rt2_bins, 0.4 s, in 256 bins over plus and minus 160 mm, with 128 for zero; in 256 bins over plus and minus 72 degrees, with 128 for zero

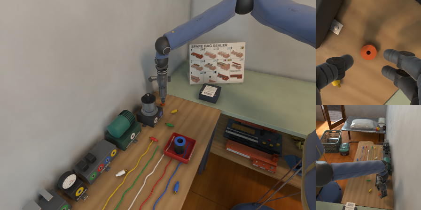R 891 -180 65, -1 0 -100, 57 -82 -1, 47, tips 0 -36 176, 15 34 178, -15 34 178. Camera 399 527 725, 46 -61 -64, -82 -57 -5

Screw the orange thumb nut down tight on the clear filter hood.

0 129 129 104 128 128 119 177 128 128 128 128 127 128 128 128 128
